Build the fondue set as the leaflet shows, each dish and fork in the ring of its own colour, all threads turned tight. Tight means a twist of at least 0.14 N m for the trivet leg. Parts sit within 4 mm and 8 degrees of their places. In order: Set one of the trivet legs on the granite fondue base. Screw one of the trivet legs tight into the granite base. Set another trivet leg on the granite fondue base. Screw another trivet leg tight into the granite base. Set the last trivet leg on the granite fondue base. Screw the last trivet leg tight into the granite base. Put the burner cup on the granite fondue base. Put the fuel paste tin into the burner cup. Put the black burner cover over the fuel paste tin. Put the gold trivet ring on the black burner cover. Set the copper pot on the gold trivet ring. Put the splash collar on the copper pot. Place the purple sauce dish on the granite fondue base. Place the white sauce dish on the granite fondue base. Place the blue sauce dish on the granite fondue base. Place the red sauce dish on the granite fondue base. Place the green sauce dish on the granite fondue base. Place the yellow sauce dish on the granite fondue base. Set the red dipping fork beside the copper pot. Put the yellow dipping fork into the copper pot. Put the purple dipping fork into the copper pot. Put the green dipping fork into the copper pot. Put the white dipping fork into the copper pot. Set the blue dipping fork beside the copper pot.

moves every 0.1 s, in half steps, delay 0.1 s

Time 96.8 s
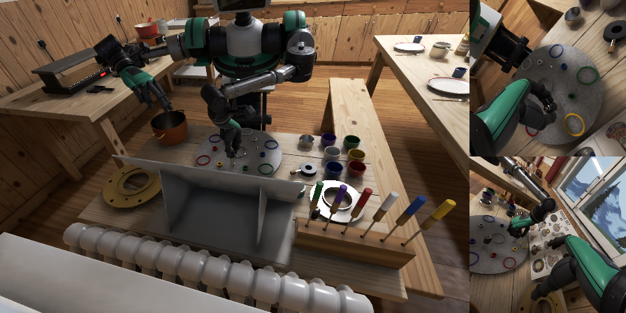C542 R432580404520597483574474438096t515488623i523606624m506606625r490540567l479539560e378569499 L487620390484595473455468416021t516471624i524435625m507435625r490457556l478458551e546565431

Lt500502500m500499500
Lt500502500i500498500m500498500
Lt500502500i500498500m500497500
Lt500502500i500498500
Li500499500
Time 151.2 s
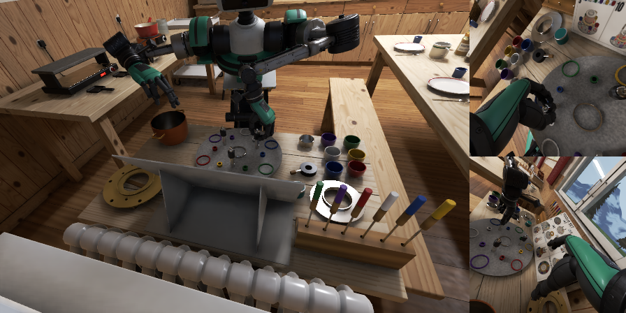C542 R436580411520597483574474438096t515488623i523606624m506606625r490540567l479539560e381570506 L511620413475595517421470554019t515470624i524436625m506435625r490460562l479460556e582549443

L498500496501606503500t502477492i498511497r500500497l500500498
L495500497499614502500m499512496l500500498e539496514
L494498498499614502500t502477492m499511496r500499497l500500498
L494498498500614500500
L494500501502614501500t502479493i499510497r500499498l500499498e535516512
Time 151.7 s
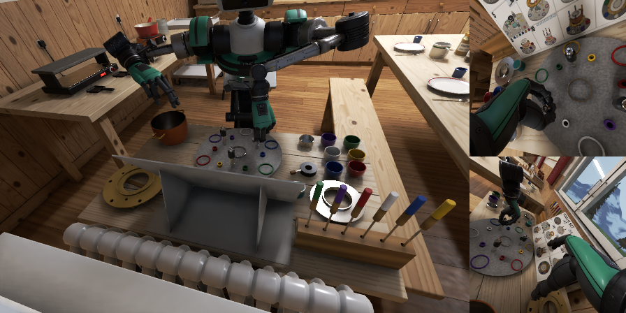C542 R436580411520597484574474438096t515488623i523606624m506606625r490540567l479539560e381570506 L511620413498595531491469595019t515470624i524436625m505436625r490460558l479460553e589548445

L494500501501616503500t501480493i499509497m501509496r500499499
L493498503501616503500t501481494i499508498e520516506
L495498504499614502500t501482495i498507498m501508497r499499499l500499499
L494498505500614500500t501483495r499499499
L495498507500616500500t501484495m500507497r500499499e495526494
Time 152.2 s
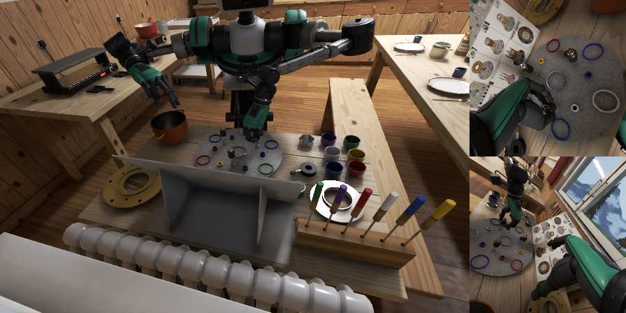C542 R436580411520597484574474438096t515488623i523606624m506606625r490540567l479539560e381570506 L510620413525595518577469556020t515470624i524436625m506435625r490458556l478458551e595553447

L498500506500616500500t501485495i499506498r500499499e487524491
L498500506500616500500
L498500506500616500500e471522485
L500498507502616501500t501483495i499507498m500508497
L503498507501616498500t501480494i499508498e464512485
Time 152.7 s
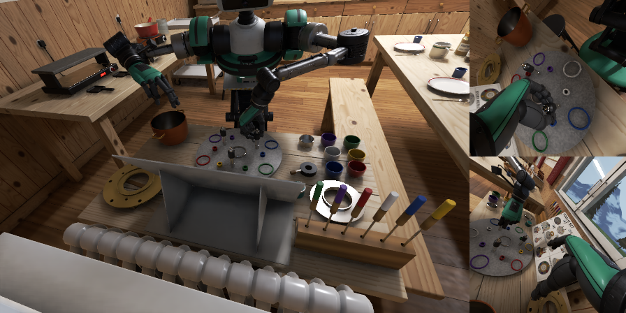C542 R436580411520597484574474438096t515488623i523606624m506606625r490540567l479539560e381570506 L510620413528595487588469463020t515471624i523436625m506436625r490457555l478458551e591559444

L503498507501616498500t501479493m500509496
L503498507501616498500e459504486
L504498505501616498500t500481494
L505498503498616499500e465496491
L505498503498616499500t500483495i499507498m500508497
